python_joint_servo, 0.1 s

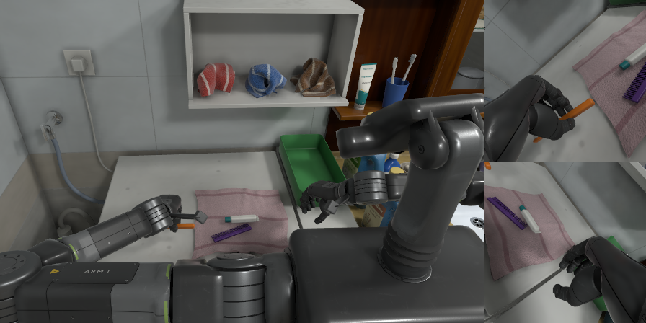R joints 83 36 -90 125 40 -66 65, 421 -9 93, 13 8 -99, 82 55 15, 29, tips 15 25 125, 21 69 125, 4 69 125, -12 70 122, -28 71 109. L joints 50 92 -68 127 34 -38 62, 420 367 67, 23 -2 -97, -97 5 -23, 8, tips 15 -34 125, 21 -57 126, 4 -58 124, -13 -56 121, -28 -54 109. Torso joints 293. Base. Camera -301 249 786, 81 -7 -58, -6 -100 3
right.servo_j([1.444, 0.624, -1.576, 2.182, 0.696, -1.149, 1.127])
right.gripper.move(0.029)
right.move_thumb(0.015, 0.025, 0.125)
right.move_index(0.021, 0.069, 0.125)
right.move_middle(0.004, 0.069, 0.125)
right.move_ring(-0.012, 0.070, 0.122)
right.move_little(-0.028, 0.071, 0.109)
left.servo_j([0.881, 1.600, -1.181, 2.225, 0.598, -0.667, 1.076])
left.gripper.move(0.008)
left.move_thumb(0.015, -0.034, 0.125)
left.move_index(0.021, -0.057, 0.126)
left.move_middle(0.004, -0.058, 0.124)
left.move_ring(-0.013, -0.056, 0.121)
left.move_little(-0.028, -0.054, 0.109)
torso.move(0.293)
base.move(0.000, 0.000, 0.000)

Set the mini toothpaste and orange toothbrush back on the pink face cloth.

left.servo_j([0.891, 1.524, -1.159, 2.290, 0.588, -0.858, 1.148])
left.gripper.move(0.000)
left.move_thumb(0.014, -0.044, 0.121)
left.move_index(0.021, -0.050, 0.123)
left.move_middle(0.004, -0.057, 0.124)
left.move_ring(-0.012, -0.054, 0.121)
left.move_little(-0.028, -0.053, 0.109)
